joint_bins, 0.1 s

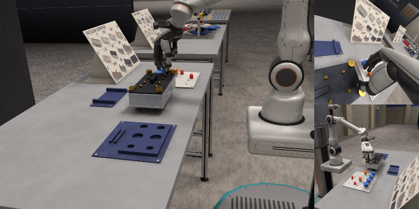R joints 7 -6 119 -50 53 51, 553 -137 107, -1 0 -100, 63 -78 -1, 49, tips 31 31 176, 34 102 178, 9 102 178, -14 57 94, -30 56 84. Torso joints 374. Base. Camera 252 1203 468, 23 -90 -37, -97 -23 -4

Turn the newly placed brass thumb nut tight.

129 124 132 129 128 127 102 127 127 128 128 129 128 128 129 128 128 128 128 128 128 129 128 128 128 128
